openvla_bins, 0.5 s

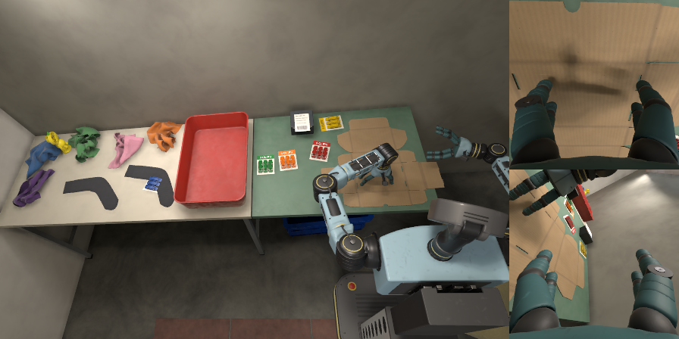R 779 -115 1360, -90 -23 36, -5 -79 -61, 112, tips 19 -66 131, 19 66 131, -19 66 131, -19 -66 131. L 564 47 1454, 14 50 85, -99 6 13, 112, tips 19 66 131, 19 -66 131, -19 -66 131, -19 66 131. Base. Camera 1390, -15 -50 -85

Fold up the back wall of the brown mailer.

128 128 128 128 128 128 255 128 128 128 128 128 128 128 128 128 128 128 128 130 137 142 128 128 128 255 128 128 128 128 128 128 128 128 128 128 128 128 128 128 128
